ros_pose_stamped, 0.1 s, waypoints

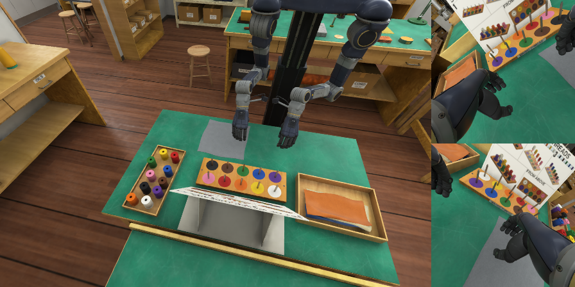R 374 -208 73, -5 12 -99, 100 -1 -5, 47, tips 15 16 125, 21 78 126, 4 78 125, -13 78 122, -27 80 109. L 378 -26 74, -5 -11 -99, -100 0 5, 47, tips 14 -16 124, 21 -77 126, 4 -78 125, -12 -78 122, -28 -80 109. Base. Camera 1085 -205 836, -62 -14 -77, -22 98 0
right_pose: {position: {x: 0.3737, y: -0.2083, z: 0.0735}, orientation: {x: -0.709, y: -0.702, z: -0.024, w: 0.058}}
right_gripper: {position: 0.0466}
right_thumb: {thumb_x: 0.0149, thumb_y: 0.0162, thumb_z: 0.1246}
right_index: {index_x: 0.0209, index_y: 0.0775, index_z: 0.1256}
right_middle: {middle_x: 0.0037, middle_y: 0.0780, middle_z: 0.1253}
right_ring: {ring_x: -0.0126, ring_y: 0.0782, ring_z: 0.1216}
right_little: {little_x: -0.0274, little_y: 0.0804, little_z: 0.1094}
left_pose: {position: {x: 0.3776, y: -0.0258, z: 0.0740}, orientation: {x: 0.705, y: -0.706, z: 0.022, w: 0.057}}
left_gripper: {position: 0.0469}
left_thumb: {thumb_x: 0.0144, thumb_y: -0.0157, thumb_z: 0.1244}
left_index: {index_x: 0.0210, index_y: -0.0774, index_z: 0.1255}
left_middle: {middle_x: 0.0040, middle_y: -0.0777, middle_z: 0.1253}
left_ring: {ring_x: -0.0125, ring_y: -0.0781, ring_z: 0.1218}
left_little: {little_x: -0.0276, little_y: -0.0804, little_z: 0.1090}
base: {forward: 0.0000, left: 0.0000, turn_left: 0.000}

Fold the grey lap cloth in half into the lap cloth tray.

right_pose: {position: {x: 0.3737, y: -0.2074, z: 0.0737}, orientation: {x: -0.709, y: -0.702, z: -0.025, w: 0.059}}
right_gripper: {position: 0.0465}
right_thumb: {thumb_x: 0.0150, thumb_y: 0.0159, thumb_z: 0.1246}
right_index: {index_x: 0.0209, index_y: 0.0778, index_z: 0.1256}
right_ring: {ring_x: -0.0126, ring_y: 0.0786, ring_z: 0.1217}
right_little: {little_x: -0.0274, little_y: 0.0806, little_z: 0.1094}
left_pose: {position: {x: 0.3777, y: -0.0250, z: 0.0741}, orientation: {x: 0.705, y: -0.706, z: 0.026, w: 0.057}}
left_gripper: {position: 0.0465}
left_thumb: {thumb_x: 0.0145, thumb_y: -0.0154, thumb_z: 0.1244}
left_index: {index_x: 0.0210, index_y: -0.0775, index_z: 0.1255}
left_middle: {middle_x: 0.0041, middle_y: -0.0774, middle_z: 0.1253}
left_ring: {ring_x: -0.0125, ring_y: -0.0782, ring_z: 0.1218}
left_little: {little_x: -0.0280, little_y: -0.0803, little_z: 0.1087}
base: {forward: -0.0006, left: -0.0544, turn_left: -0.001}
